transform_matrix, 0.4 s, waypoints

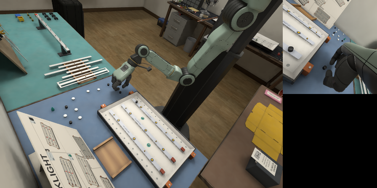R 471 -302 824, 5 0 -100, 99 -11 5, 9, tips 22 36 129, 23 76 130, 8 52 89, -13 48 79. Base. Camera 975 104 1469, -63 -32 -70, -63 74 23
matrix: 0.109 0.993 0.045 0.471 0.994 -0.109 -0.005 -0.302 0.000 0.045 -0.999 0.824; gripper: 0.009; thumb: 0.022 0.036 0.129; index: 0.023 0.076 0.130; middle: 0.008 0.052 0.089; ring: -0.013 0.048 0.079
base: 0.000 0.000 0.000

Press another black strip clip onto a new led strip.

matrix: 0.112 0.993 0.044 0.476 0.994 -0.112 -0.006 -0.297 -0.001 0.045 -0.999 0.818; thumb: 0.023 0.036 0.129; middle: 0.007 0.052 0.089
